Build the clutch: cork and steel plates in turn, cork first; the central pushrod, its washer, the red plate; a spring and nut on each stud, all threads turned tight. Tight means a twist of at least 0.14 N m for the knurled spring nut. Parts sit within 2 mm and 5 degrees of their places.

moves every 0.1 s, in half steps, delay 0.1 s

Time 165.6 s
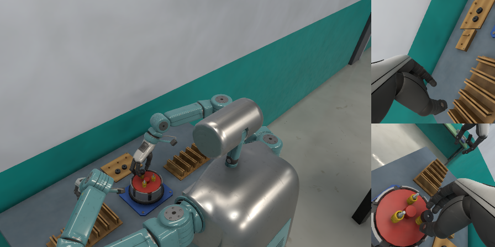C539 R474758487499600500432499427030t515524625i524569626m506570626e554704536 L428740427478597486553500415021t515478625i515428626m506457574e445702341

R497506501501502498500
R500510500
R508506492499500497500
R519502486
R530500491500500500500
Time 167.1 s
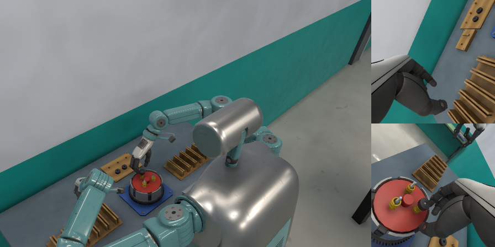C539 R472760493500600500431500427029t515524625i524572626m506563623e554706536 L428740427478597486553500415021t515478625i515428626m506457574e445702341

R532500457i499493498m500506502
R540500478
R537500501i501503500
R519500521i501506502
R498500534
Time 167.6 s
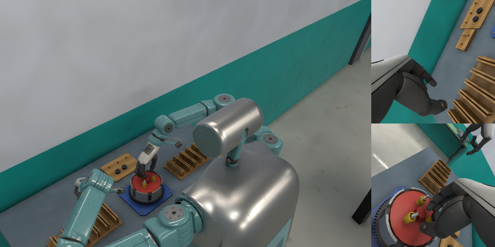C539 R480760486500600500431500427030t515524625i523565624m506574626e557704538 L428740427478597486553500415021t515478625i515428626m506457574e446702341

R483500538i501503501m500493498
R473502541m499487497
R471504537m498483497e485498494
R468504532i497493499m499482496
R476504505i496487498
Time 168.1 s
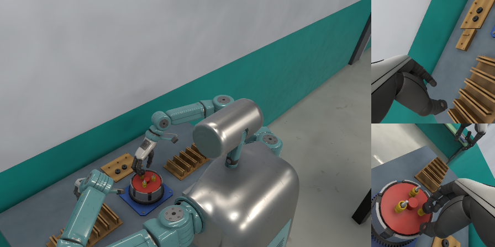C539 R474759493500600500432500427036t515524625i527581626m506569625e556705537 L428740427478597486553500415021t515478625i515428626m506457574e445702341

R488502473i497485498m500501500
R510500456i498489498m500505501
R531500459i499493499m500506502
R540500478
R537498501i501502501
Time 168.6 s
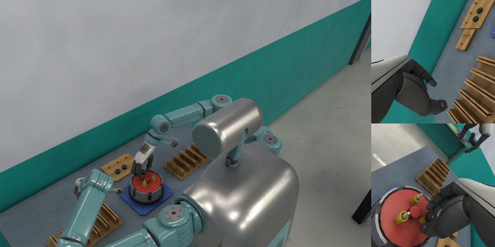C539 R476760486500600500431500427027t515524625i522564624m506569625e554704536 L428740427478597486553500415021t515478625i515428626m506457574e445702341

R517500521i501505501
R498500534i501505501
R483502538m499493498
R473502541i501502500m498488497e492498494
R470504539m498483496
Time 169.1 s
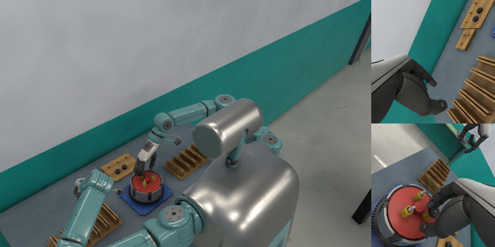C539 R478759490500600499432500426037t515524625i525572626m507581628e558705538 L428740427478597486553500415021t515478625i515428626m506457574e445702341

R468504534i497494499m499483495
R476504505i496486499
R486502472i497485498m500501500
R509500454i499489498m501505502
R532500457
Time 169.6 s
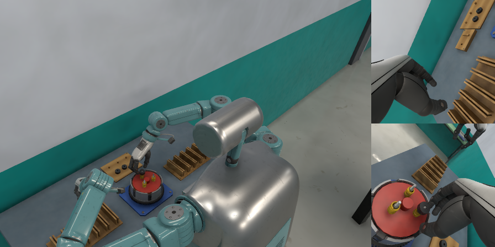C539 R472760490500600500431500427028t515524625i523568625m506565623e553705535 L428740427478597486553500415021t515478625i515428626m506457574e445702341

R542500479
R537500501i500503501
R517500521i501505501e521494511
R498500534i501505501
R482502540m499494499
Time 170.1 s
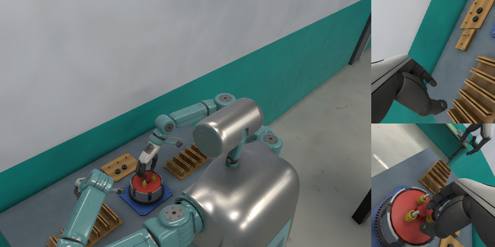C539 R480759487500600500432500427033t515524625i523567625m508576627e558703538 L428740427478597486553500415021t515478625i515428626m506457574e446702341

R473502541m498489498
R471502537m497483497
R468504534m498483496
R476504505i496486499m499490497
R488502473i497485498m500501500
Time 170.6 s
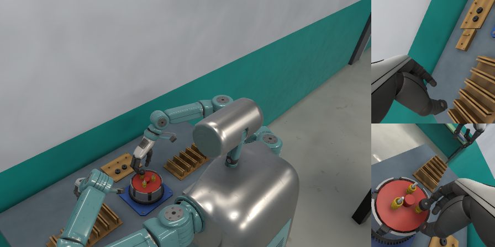C539 R473760494500600500431500427032t515524625i525577626m506565624e555705537 L428740427478597486553500415021t515478625i515428626m506457574e446702341

R510500456i498489498m501505501
R532500457i499493498e508486506
R540500478m501503501e522486514
R537500501i501502501e528492517
R517502521i501505501
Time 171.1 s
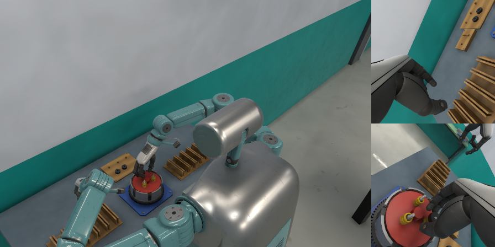C539 R478760486500600500431500427028t515524625i522563624m507571626e555703537 L428740427478597486553500415021t515478625i515428626m506457574e445702341

R498500534i501505501
R483500538i501503501m499493499
R473502541m498489497
R470504539m497483496
R468504534i497495499m498482495
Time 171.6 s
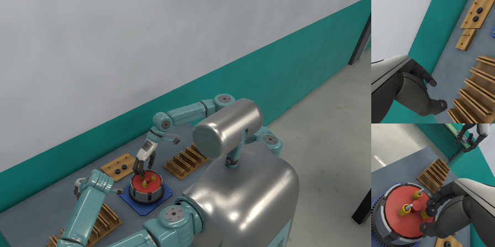C539 R476759491500600499432500426039t515524625i527578627m507578627e557704538 L428740427478597487553500415021t515478625i515428626m506457574e445703341

R476504505i496487498
R485504474i497485497m500501500
R498504464i498489498m501505502
R511506470i499493498m501506502e498492499
R511504485i499496499
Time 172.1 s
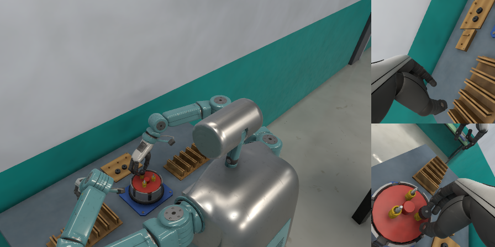C539 R473760489500600500431500427028t515524625i523566624m506567624e553705535 L428740427478597486553500415021t515478625i515428626m506457574e445703341

Ri500499500
hold
Ri501501501
R503500499i501503501
R510496491i501504501
R521494487
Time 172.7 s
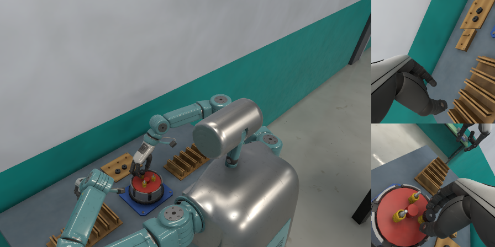C539 R474760487500600500431500427029t515524625i523566625m506569625e553704536 L428740427478597486553500415021t515478625i515428626m506457574e445703341

R528496495i500502500
R533498506
R519500521i500501500
R498500534
R483502538m499493498
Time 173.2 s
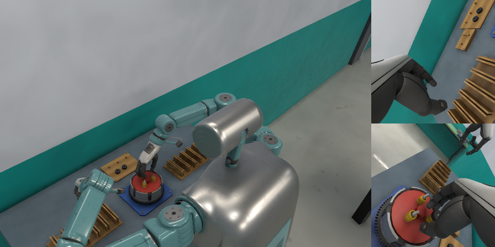C539 R480759487500600500432500427034t515524625i524569625m508577627e558703538 L428740427478597486553500415021t515478625i515428626m506457574e445703341

R473502541m498488497
R471504537m497483497
R468504534i498493499m498482496
R477504503i496486499m500491498e479494489
R489502471i497485498m501501500e479490489
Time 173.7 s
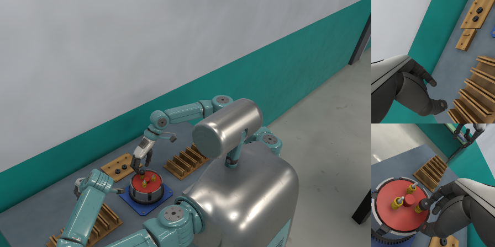C539 R473760494500600500431500427032t515524625i525577626m505565624e555705537 L428740427478597486553500415021t515478625i515428626m506457574e445703341

R510500456i498489498m501505501e493490495
R531500459500498500500i500493498e511490505
R542498479m500503501
R538500499i501502501
R518500519i501505501
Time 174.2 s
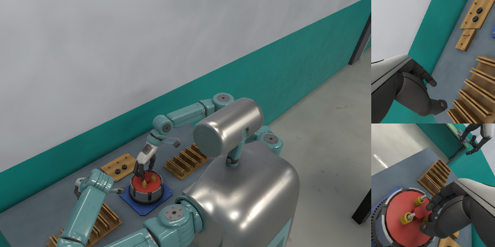C539 R479759486500600500432500427028t515524625i523563624m507571625e556703537 L428740427478597486553500415021t515478625i515428626m506457574e446702341

R498502534i501506501
R483502538m499494499
R473502541m498489498
R471504537m498483496
R468504532i497494500m499482496
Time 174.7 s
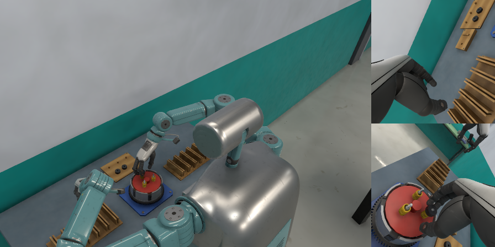C539 R476759491500600499433499426039t515524625i527578626m506577627e557704538 L428740427478597486553500415021t515478625i515428626m506457574e446702340

R476504505i496486499m500490497
R486502472i497485498m500501500
R510500456i498488498m500505501e493486497
R531500459i499493499m500506502e510482507
R539500480
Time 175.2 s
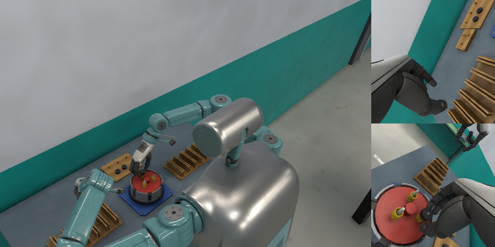C539 R474760487500600500432500427027t515524625i523566625m506567624e553704535 L428740427478597486553500415021t515478625i515428626m506457574e445702341

R537500501i501502501
R520500520i501505501
R498500534i501506501
R483500538m500493498
R473502541m499487497
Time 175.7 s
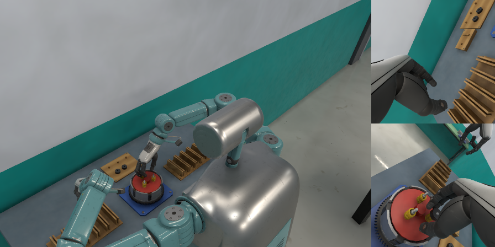C539 R479759489500600500433500426036t515524625i523568626m508581628e558703538 L428740427478597486553500415021t515478625i515428626m506457574e446702341

R471504537m499483496
R468504532i498493498m499482495
R476504505i497486498m499488496
R488502473i498485497m500501500
R510500456i498488498m500505502e493486497
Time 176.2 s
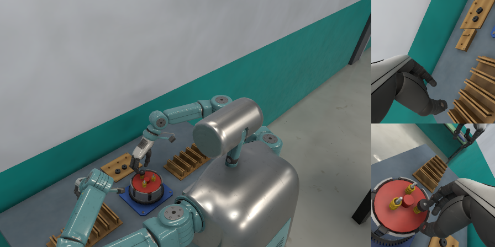C539 R472760492500600500432500427029t515524625i524572625m506563623e554705536 L428740427478597486553500415021t515478625i515428626m506457574e445702341

R532500457m500506503e510482507
R540498478
R537500501i501503501
R517500521i501505501m500500499
R498502534i501505501
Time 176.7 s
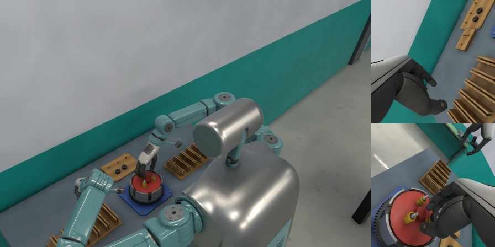C539 R479759486500600500432500427029t515524625i523564624m506572627e557702538 L428740427478597486553500415021t515478625i515428626m506457574e446702341

R483502538m500493498
R473502541m499488497
R471502537m498483496
R468502534m499482496
R475504507i496487499m499487497
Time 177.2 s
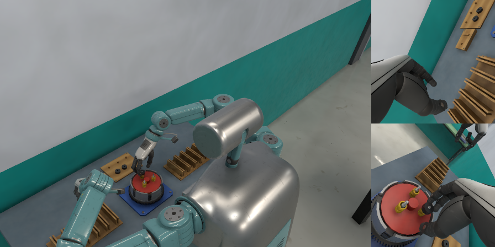C539 R475759492500600499433500426036t515524625i526581626m506569625e556704537 L428740427478597486553500415021t515478625i515428626m506457574e446702340

R488504473i497485499m500500501
R510502456i498489499m500505502e493486497
R532500457i499493499m501507502
R540498478i500496499
R537500501i501502500m500502500
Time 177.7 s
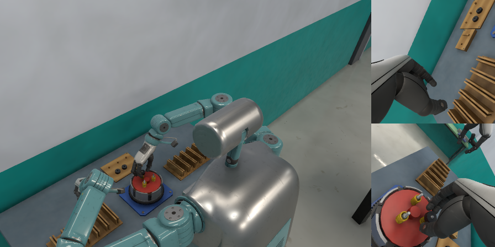C539 R477760486500600500432500427027t515524625i522564625m506569625e554702536 L428740427478597486553500415021t515478625i515428626m506457574e445702341

R517500521i501505501
R498500534
R483502538i501503500m499493498
R473502541m498488498
R471504537m498483496
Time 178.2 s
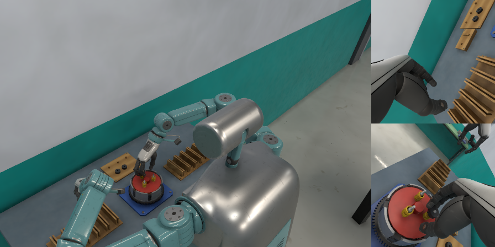C539 R478759490500600499433500426037t515524625i525571626m507582627e558703538 L428740427478597486553500415021t515478625i515428626m506457574e446702340

R468504532i497494499m499482496
R472502509i496488499m500486496
R484502478i496484498m500499500e477490488
R501504463i498488498m501505501
R512506468m501506502
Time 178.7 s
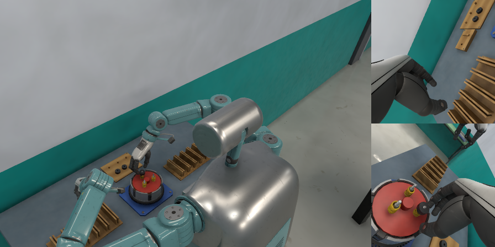C539 R472760492500600500432500427028t515524625i524570626m506563623e553704536 L428740427478597486553500415021t515478625i515428626m506457574e445702341

R511506485
Rm500502501
R500500500i500501500
hold
Rt500505500i501502501m500497500
Rt500507499i501503501m500495500
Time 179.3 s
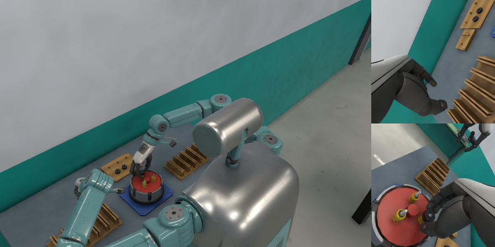C539 R474761487500600500432500427028t515524625i523565624m506569625e553703536 L428740427478597486553500415021t515478625i515428626m506457574e445702341

Rt500507500i501503501m500495500
Rt500506499m500495500
Rt500501500m500495500
Rm500497500
Rt501511497i500495499m500496498
Rt502521493i499491498m499493496
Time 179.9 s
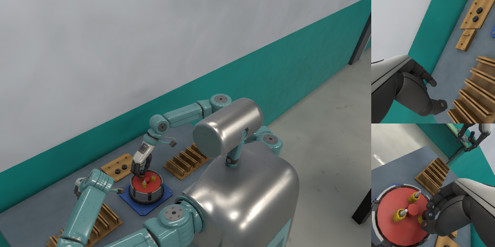C539 R474760487500600500432500427022t515528625i524568625m507563626e553703536 L428740427478597486553500415021t515478625i515428626m506457574e445702341

R500500500500504500500t502519494i499493498m499494497
R499500497500516500500t501518494i499495498m500493497
R499498497500530500500t502520494i499494498m500492497
R499498497500536500500t502522492i499493498m500491496
R499498497500538500500t503525491i499492498m499490496e504468502
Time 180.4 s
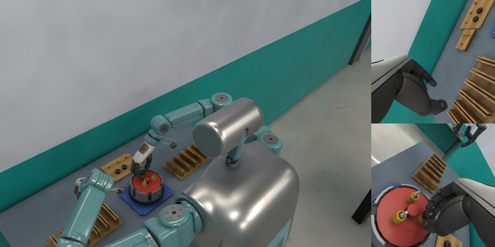C539 R474761488500600500424501435017t515531624i524564624m506562625e554701536 L428740427478597486553500415021t515478625i515428626m506457574e445702341

R498498499500538500500t504526490i499492498m499489495
R498498499499538502500t506525491
R498498499499540502500
R496498498500540500500t509525491
R496498498500538500500
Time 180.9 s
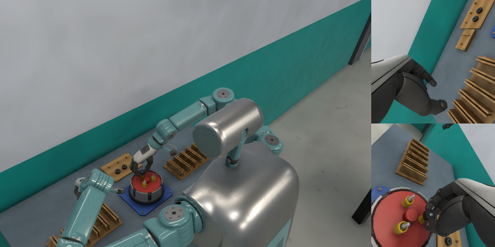C539 R474761487500600500407500464015t510532624i524563624m506562625e555696536 L428740427478597486553500415021t515478625i515428626m506457574e445702341

R497498497500538500500
R498498495500540500500t511525490i498491497m500492496e486498492
R498498495499540502500
R498498495499538502500
R497498492499538502500
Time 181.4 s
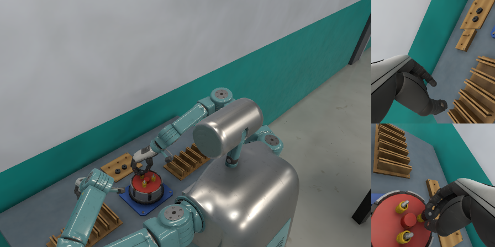C539 R474761488500600500400500499012t509534623i525564625m505559623e552696535 L428740427478597486553500415021t515478625i515428626m506457574e445702341

R498496490500538500500t513523491i497489496m500496499
R496496489500538500500e473496482
R496496489499538502500e472496479
R496496489499534502500t516522491i498489496
R496496489500522500500
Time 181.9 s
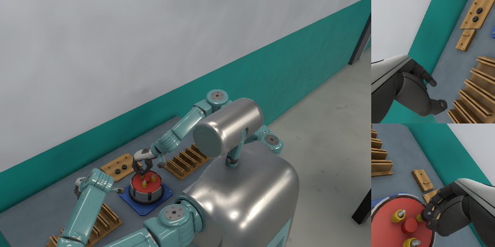C539 R474761489500600500406500533009t508536622i523563624m505556622e547696532 L428740427478596486553500415021t515478625i515428626m506457574e445702341

Rt517521492i499488496m500499500
hold
R493496486t518521492
R499500497500500500500i498488496
hold
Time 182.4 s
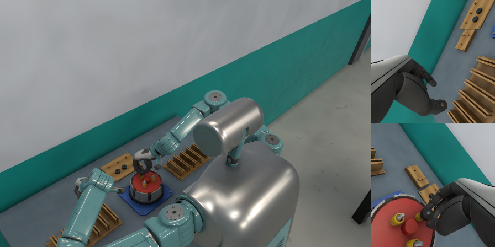C539 R475761489501600501410500543006t509537622i524563624m505554622e546696530 L428740427478596486553500415021t515478625i515428626m506457574e446702341

Rt516519492m500498498
Rt515518492
Rt511516494i498489497
Rt506507498i499496499m500500501
Rt500499500i500501500m500502502
Rm500503502
Rt502499500i500502500m500503501
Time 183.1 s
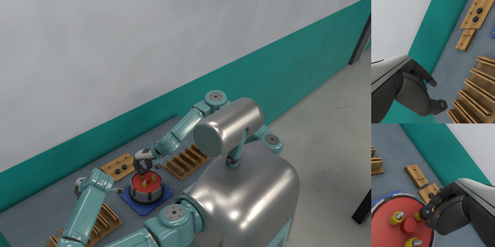C539 R475761489501600501410500543007t510537623i523564625m505553621e546696531 L428740427478597486553500415021t515478625i515428626m506457574e446702341

Rt503499500i500502500m500504500
Rt504496500i500505500m500506500
Rt506490501i501506501m500510502
Rt508488501m501510502
Rt507490501i500501500m501508502
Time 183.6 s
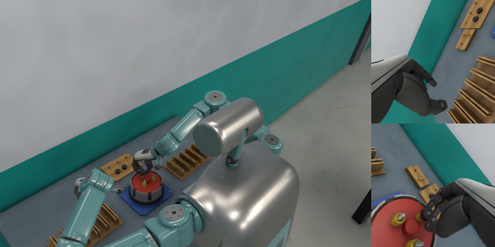C539 R474761489501600501409500542019t511530623i523569625m505560623e546696531 L428740427478597486553500415021t515478625i515428626m506457574e446702341

Rt502496501i500498500
R497498497t499501501m500503501
R495496491499498502500
R494498493497472501500t499502500
R499500497498438499500
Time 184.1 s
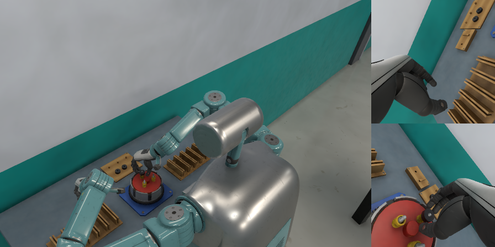C539 R474760488500600501409500542031t515523625i524569625m506569625e545696530 L428740427478597486553500415021t515478625i515428626m506457574e446702341

R502500501500420500500e541490527
R502500501500416500500
R500498500498420499500
R499500502498426499500e511486505
R497498501499428502500
